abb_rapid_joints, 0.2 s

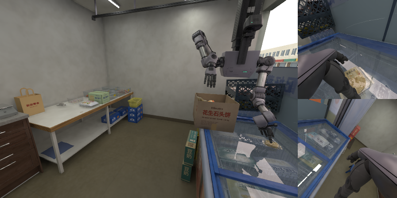R joints -30 146 128 36 -23 114, 515 -282 505, 0 0 -100, 100 0 0, 96, tips 15 -12 123, 26 105 124, 5 106 125, -16 106 122, -40 102 103. L joints 13 -7 65 138 105 -15, 380 246 60, 19 39 -90, 90 -44 0, 96, tips 15 12 123, 26 -105 124, 5 -106 125, -16 -106 122, -40 -102 103. Torso joints 710. Base. Camera 1562 -425 651, -91 -33 -27, -34 94 1
T_ROB_R: MoveAbsJ [-29.5,145.7,128.3,36.0,-22.5,114.1], vmax, fine, tool0;
T_ROB_R: g_MoveTo 96.0;
T_ROB_R: Set_thumb [15.0,-12.0,123.1];
T_ROB_R: Set_index [25.9,105.4,124.4];
T_ROB_R: Set_middle [5.0,106.3,125.3];
T_ROB_R: Set_ring [-16.1,106.2,121.7];
T_ROB_R: Set_little [-39.7,102.0,103.2];
T_ROB_L: MoveAbsJ [12.8,-6.9,65.3,137.8,105.4,-15.4], vmax, fine, tool0;
T_ROB_L: g_MoveTo 96.0;
T_ROB_L: Set_thumb [15.0,12.0,123.1];
T_ROB_L: Set_index [25.9,-105.4,124.4];
T_ROB_L: Set_middle [5.0,-106.2,125.3];
T_ROB_L: Set_ring [-16.1,-106.4,121.7];
T_ROB_L: Set_little [-39.7,-102.0,103.2];
Set_torso [709.8];
Set_base [0.0,0.0,0.0];

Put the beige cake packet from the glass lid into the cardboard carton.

T_ROB_L: MoveAbsJ [16.7,-5.6,54.8,140.2,100.0,-11.2], vmax, fine, tool0;
